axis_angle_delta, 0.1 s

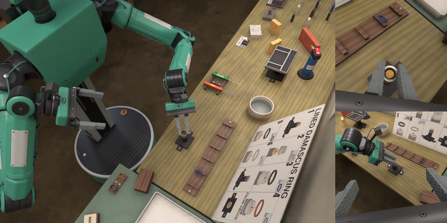R 462 -165 333, 58 62 -52, 74 -68 1, 110. L 632 21 82, 47 -53 -71, -75 -67 0, 20. Camera 938 -356 939, -40 40 -82, 81 58 -11

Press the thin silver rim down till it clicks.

right position: 0.0 0.0 0.0
left position: 0.0 0.0 0.7; rotation: 0.79 0.61 0.03 0.4
